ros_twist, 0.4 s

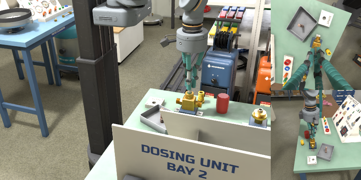R 489 -394 118, 0 0 -100, -85 52 0, 11. Camera 694 -1343 654, -35 80 -50, 93 37 -5

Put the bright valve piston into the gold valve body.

twist: {linear: {x: 0.000, y: 0.000, z: -0.020}, angular: {x: 0.00, y: 0.00, z: 0.00}}
gripper: {position: 0.000}
